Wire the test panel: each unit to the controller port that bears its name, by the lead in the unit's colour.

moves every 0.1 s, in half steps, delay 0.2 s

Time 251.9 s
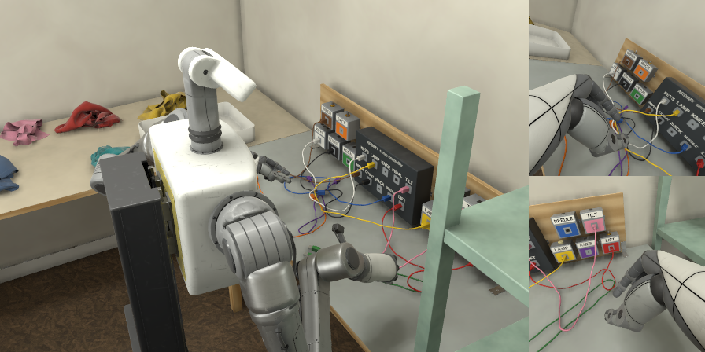C531 R557742535502577564600500497012t515531634i517571635m507547580r489543571e510748430 L504733638586550507509500400013t515470634i516429635m507453580r489457571e376712611

B500544509
B499549511
B499553512
B500557513
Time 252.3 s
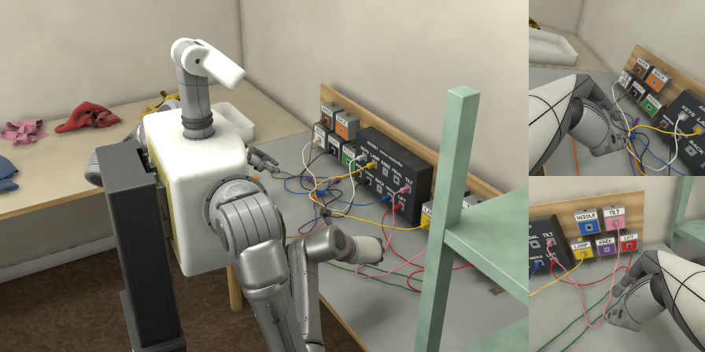C531 R550742555500577564600500500012t515531634i517571635m507547580r489543571e506748449 L494733656586550510511500401013t515470634i516429635m507453580r489457571e367712626

B500562513
B499566514
B499568515
B499570516
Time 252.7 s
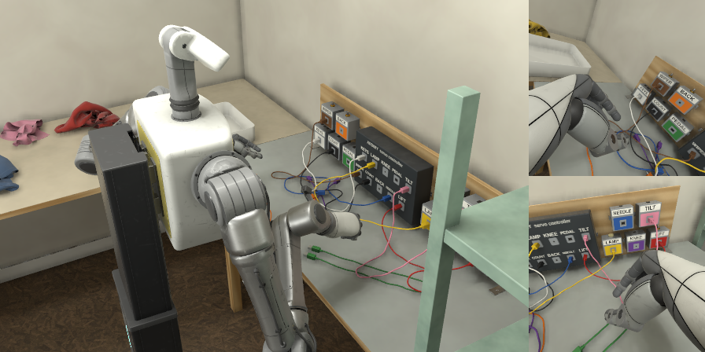C531 R539742584497577564600500504012t515531634i517571635m507547580r489543571e499748476 L478733683585550513515500401013t515470634i516429635m507453580r489457571e353712648

B499570516
B499571515
B499571515
B499571516
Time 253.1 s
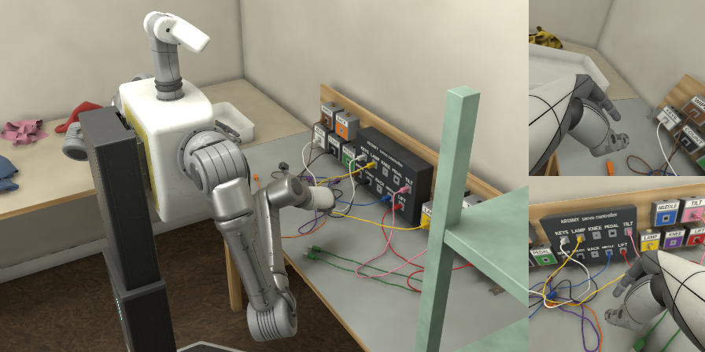C531 R524742616494577564600500509012t515531634i517571635m507547580r489543571e489748506 L459733712585550517520500402013t515470634i516429635m507453580r489457571e335712671

B499569516
B499567514
B499563513
B499560513
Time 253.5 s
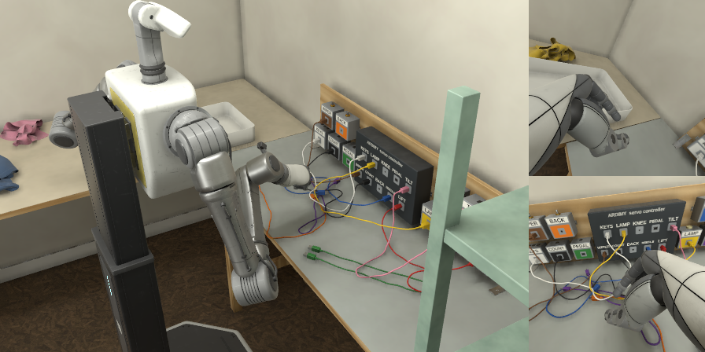C531 R508742648492577563599500513012t515531634i517571635m507547580r489543571e478748536 L439733741584550521524500403013t515470634i516429635m507453580r489457571e317712694

B500555513
B500551512
B500546510
B500540508
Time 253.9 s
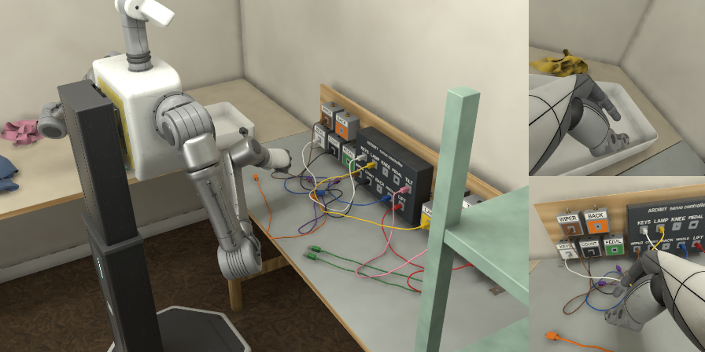C531 R494742672489577563599500517012t515531634i517571635m507547580r489543571e469748560 L421733763583550524528500404013t515470634i516429635m507453580r489457571e302712711

B500534507
B499528506
B499521505
B500513503
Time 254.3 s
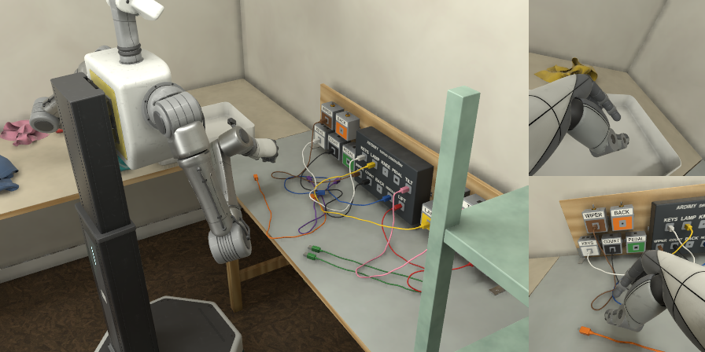C531 R485742688488577563598500519012t515531634i517571635m507547580r489543571e462748574 L410733776582550526530500405013t515470634i516429635m507453580r489457571e292712722

B501506502
hold
hold
hold
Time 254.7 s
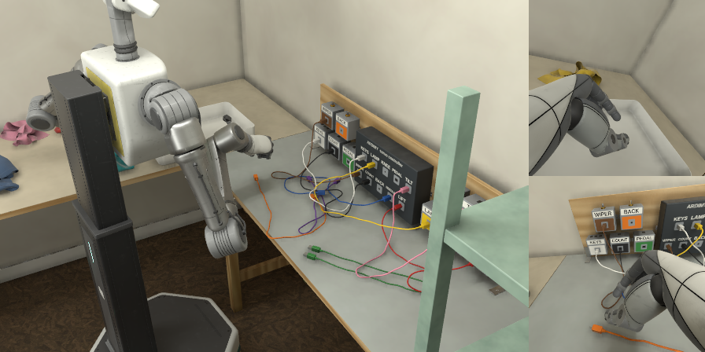C531 R483742691487577563598500520012t515531634i517571635m507547580r489543571e461748578 L407733779582550526531500405013t515470634i516429635m507453580r489457571e289712725

hold
hold
hold
hold
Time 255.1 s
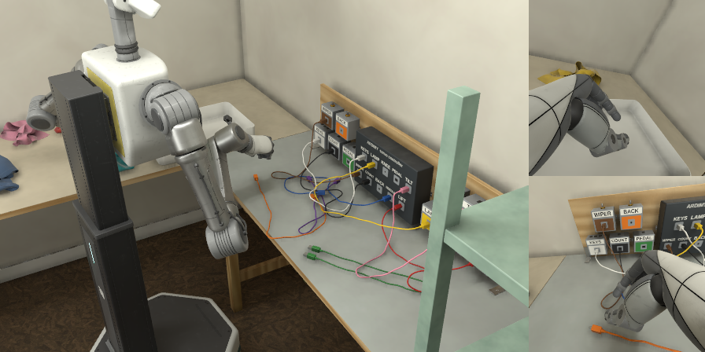C531 R483742691487577563598500520012t515531634i517571635m507547580r489543571e461748578 L407733779582550526531500405013t515470634i516429635m507453580r489457571e289712724

R498524500
R495550505
R492570514e473504484
R490580524e473506495
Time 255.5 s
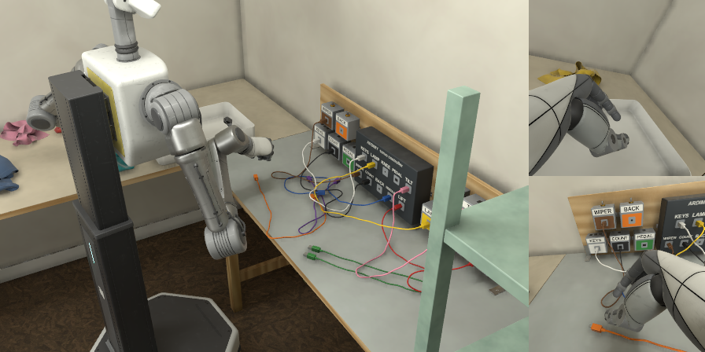C531 R482748692487577563598500520012t515531634i517571635m507547580r489543571e458749576 L408733779582550526531500405013t515470634i516429635m507453580r489457571e289712725

R490582534e473510509
R489578539e473512519
R490566536e478510522
R493552528502500502500e483508519
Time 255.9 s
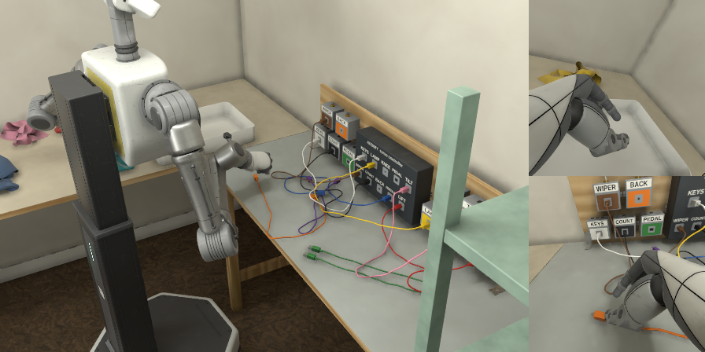C531 R480765699487577562598500520012t515531634i517571635m507547580r489543571e453751578 L407733779582550527531500405013t515470634i516429635m507453580r489457571e289712725

R495538515e490504510
R497526507
R500512500
hold
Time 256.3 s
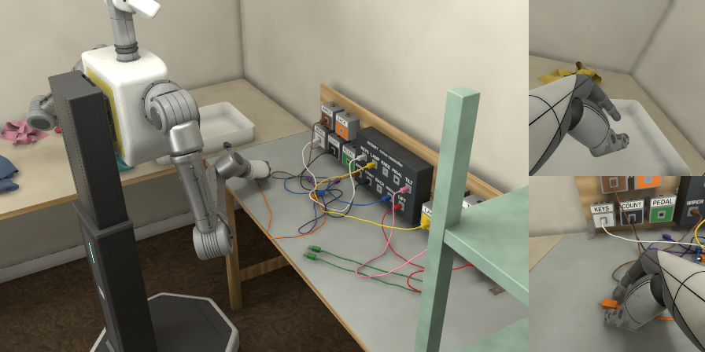C531 R479774704487576563598500520012t515531634i517571635m507547580r489543571e450752581 L407733779582550526531500405013t515470634i516429635m507453580r489457571e289712725

hold
Rt501504500i500497500
Rt501505500i500495500
Rt501505500i500495500
R500500498t501505500i501495500
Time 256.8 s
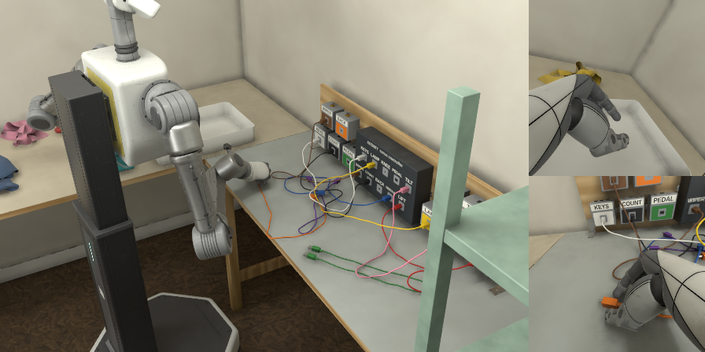C531 R479775704487576563598500520008t516534634i517568636m507547580r489543571e450752581 L407733779582550526531500405013t515470634i516429635m507453580r489457571e289712724

Rt501504500i501495500
Rt501505500i501495500
Rt501507497i501492497
Rt502522491i503478490m500500497r500500498
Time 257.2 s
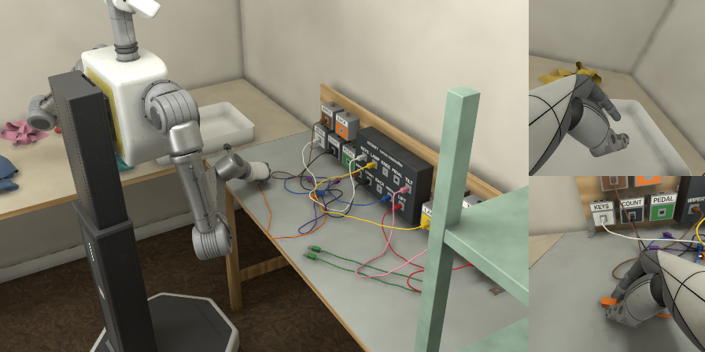C531 R479775704487576563598500520003t516537635i517564636m507547580r489543571e450752580 L407733779582550526531500405013t515470634i516429635m507453580r489457571e289712724

Rt504533484i506468483r500500497
Rt503525490i505477490m500500496r500500497
R503488493t502517494i503485494m500500497r500500497
R507470483t501516494m500500497r500500497
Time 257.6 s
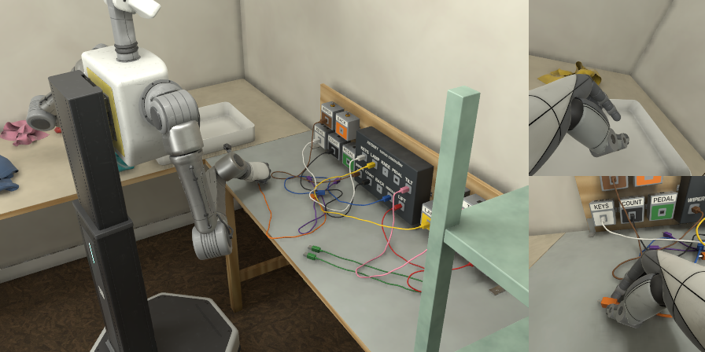C531 R479775704487576563598500520000t517538634i517562635m507547577r489544568e450752581 L407733779582550526531500405013t515470634i516429635m507453580r489457571e289712724

R517448473500504500500t501517494m500500497r500500497
R528428463500512500500t501516494m500500497r500501497e515496491
R539420457500518500500t502518494i503482493m500500497r500501497e514496498
R551418452500524500500t502522492i503478491m500500497r500501497e511498504
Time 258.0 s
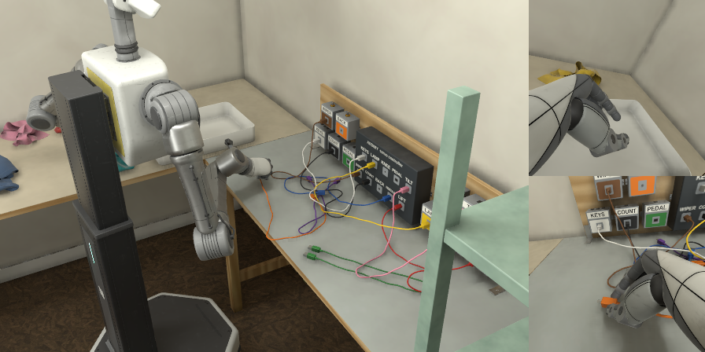C531 R483765699489576564599500516001t517538634i518563635m507547573r489544564e452751578 L407733779582550526531500405013t515470634i516429635m507453580r489457571e289712725

R558420449498528500500t503526489i504474488m500500497e510500510
R563426444498532498500t503529487i505471486m500500497r500501498e511500514
R568436439500534498500t504533485i507468484m500501498e513500514
R572446436500536500500t504536482i507465481m500501498r500502499e515500514
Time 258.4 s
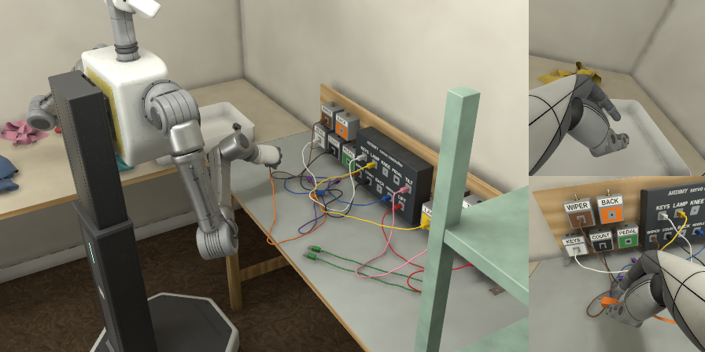C531 R495748688502577564600500497000t517539634i517563635m507548569r489545561e454750580 L407733779582550526531500405013t515470634i516429635m507453580r489457571e289712724

R576456436498536500500t504535482e517498515
R580464435498538498500t504536482e519498515
R584474432498540498500t504535482e519498513
R584484434500540500500t504535482e519498513
